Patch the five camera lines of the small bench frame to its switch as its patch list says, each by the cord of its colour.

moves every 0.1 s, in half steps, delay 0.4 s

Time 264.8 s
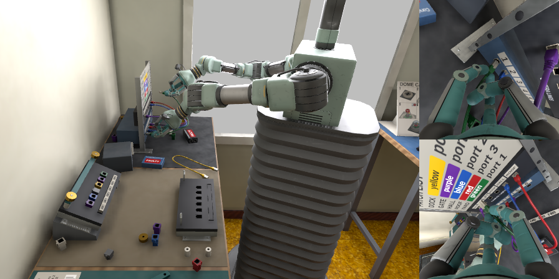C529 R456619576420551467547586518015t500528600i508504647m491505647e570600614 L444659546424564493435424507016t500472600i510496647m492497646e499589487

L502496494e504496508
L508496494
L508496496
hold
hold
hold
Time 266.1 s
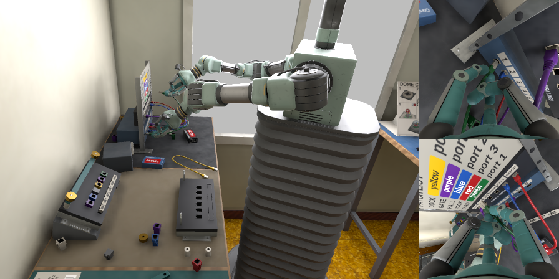C529 R456619576420551467547586518015t500528600i508504647m491505647e570599614 L444659546424564493436424507016t500472601i510496647m492498646e499588488

L504498494
L508498496
L510498496
L508496496
hold
hold
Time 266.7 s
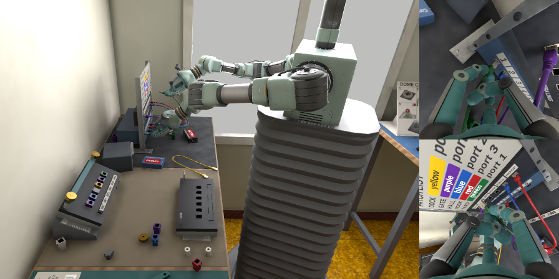C529 R456619576420551467547586518015t500528600i508504647m491505647e570599614 L444659546423563493436423507016t500472600i510496647m492497646e500589488

hold
hold
L500498498
L496498498
L494498496
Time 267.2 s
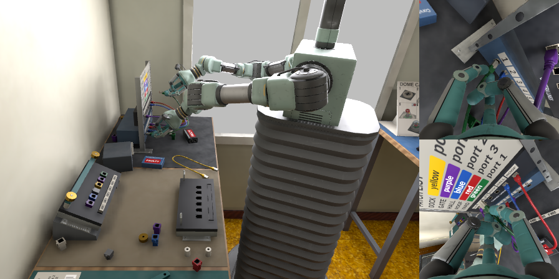C529 R456619576420551467547586518015t500528600i508504647m491505647e570599614 L445659546423563493436423507016t500472601i510496647m492498646e499589487

L492496496
hold
hold
hold
L502496496
L506496496
